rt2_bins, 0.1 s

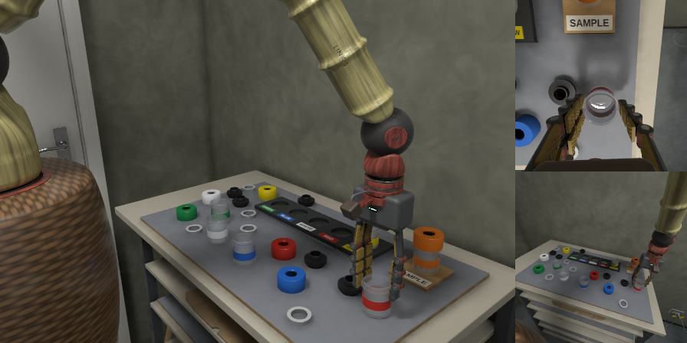R 560 -358 924, 1 0 -100, 1 -100 0, 56. Base. Camera -14 -751 1360, 58 75 -31, 78 -62 -3

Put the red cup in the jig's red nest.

0 134 136 138 128 128 135 154 128 128 128
